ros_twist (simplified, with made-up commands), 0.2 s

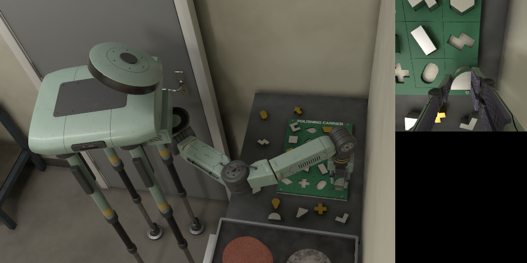R 804 -215 58, 0 0 -100, 97 -26 0, 32. Base. Camera 557 -1157 1578, -14 63 -76, 98 -2 -19

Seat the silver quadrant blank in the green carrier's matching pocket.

twist: {linear: {x: 0.000, y: -0.001, z: -0.010}, angular: {x: 0.00, y: 0.00, z: 0.00}}
gripper: {position: 0.026}
cmd_vel: {linear: {x: 0.000, y: 0.000}, angular: {z: 0.00}}
